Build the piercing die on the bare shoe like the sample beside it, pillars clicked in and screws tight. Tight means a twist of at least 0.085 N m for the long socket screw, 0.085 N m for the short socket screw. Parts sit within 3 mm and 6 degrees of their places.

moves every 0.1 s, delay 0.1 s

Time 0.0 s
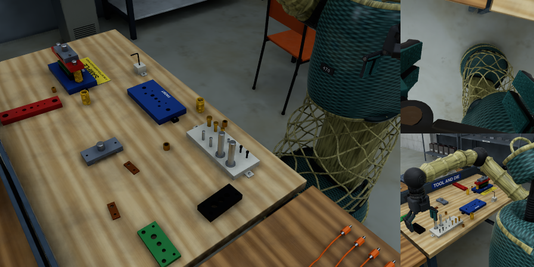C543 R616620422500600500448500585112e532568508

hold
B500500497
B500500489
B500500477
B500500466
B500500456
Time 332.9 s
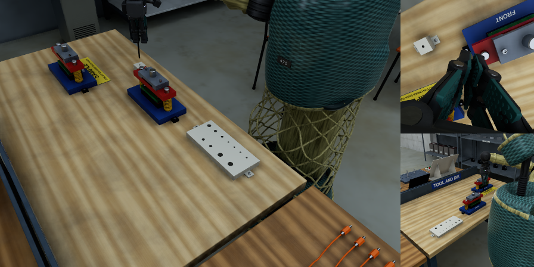C543 R447649544500600500493500400004e459623658

R509486478500445500500e488493480
R510486479500446500500e488494479
R509487481500451500500e489496480
R507490484500459499500
R504494491500475499500
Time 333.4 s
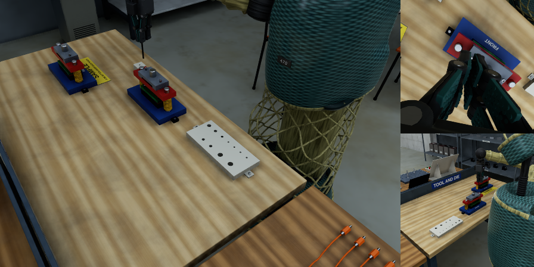C543 R452641532500600500587500450004e453619646

R502497497
hold
hold
R501507499500511500500
R502513499500523500500
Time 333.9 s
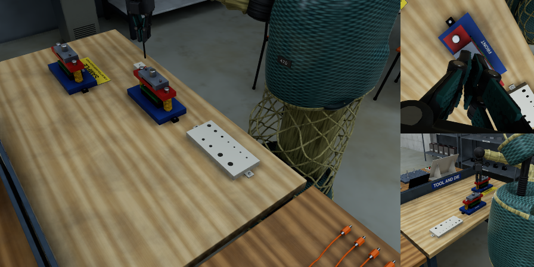C543 R453640530500600500595500470004e451618644

R503515499500527500500
R503514499500526500500
R502513499500516500500
R501511499
R501510499
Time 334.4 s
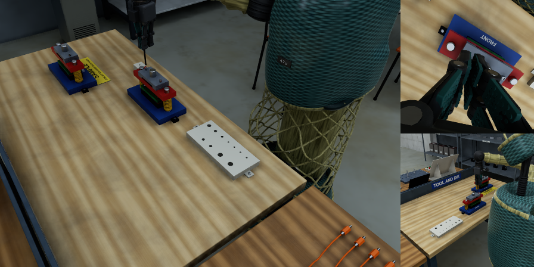C543 R454647529501600500576500435004e452619646

R501508499500503501500
R502504498500517501500e499505500
R503501497500532500500
R502501496500543500500
R502501495500548500500
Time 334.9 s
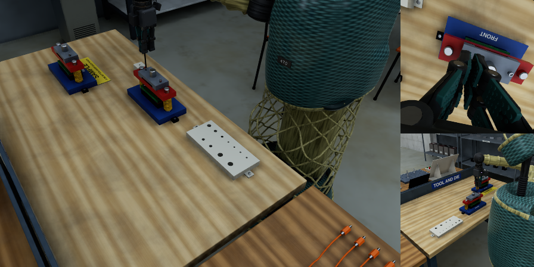C543 R454650528500600500557500418004e452621645

R501501495500550500500e498499496
R500501494500551500500
R499501494500551500500
R498501495500551500500
R498501495499550500500e499500497
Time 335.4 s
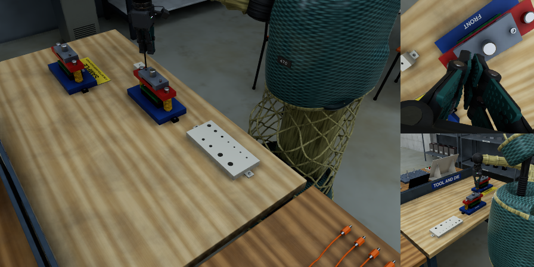C543 R455650526500600500467500406004e451618643

R497501496500551500500
R496501496500553500500
R495501497500554500500
R495501498500554500500e500499499
R495501499500553500500e500501500
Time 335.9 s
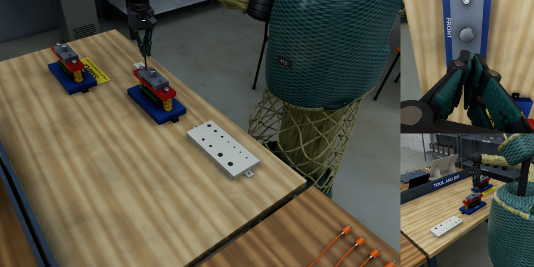C543 R453650524500600500403500474004e451616642

R495501500500552500500e501498501
R495501502500553500500e502498503
R496501503500554501500e502499503
R496501503500553500500e502500504
R497501504500553500500e502500503
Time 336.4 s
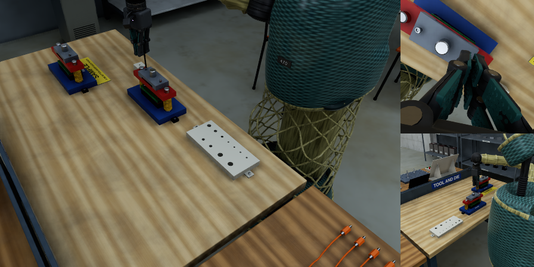C543 R450650524500600500426500567004e451616643

R498501504500553500500
R499501505500552500500
R500501505500552500500
R501501505500551500500e503500505
R502501504500551500500e502503505
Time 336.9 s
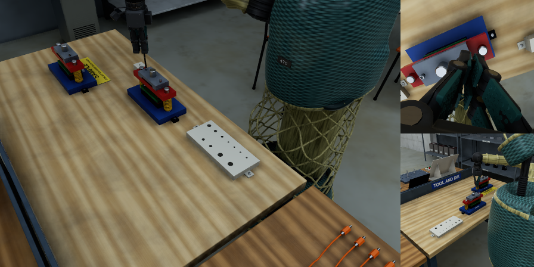C543 R449650527500600500515500599004e453615645

R503501504500550500500
R504501503500550500500
R504501502500544500500
R502501501500526500500
hold
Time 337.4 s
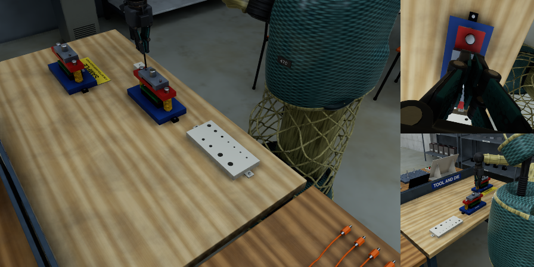C543 R450651529500600500587500549004e454614648

R500501500500501500500
hold
R500500499500498500500
R500497499500494500500
R499495499500486500500e499501498
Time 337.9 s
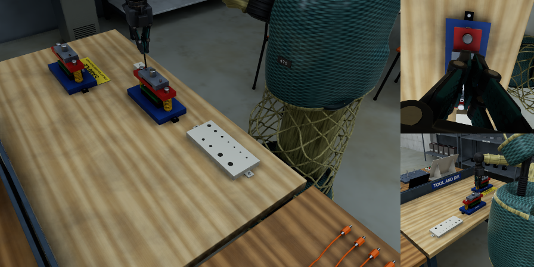C543 R451650529500600500590500544004e454614648

R498495498500470501500e498503497
R497498496500456501500e497503495
R497499495500451500500
R498499495500450500500
R500499495500449500500
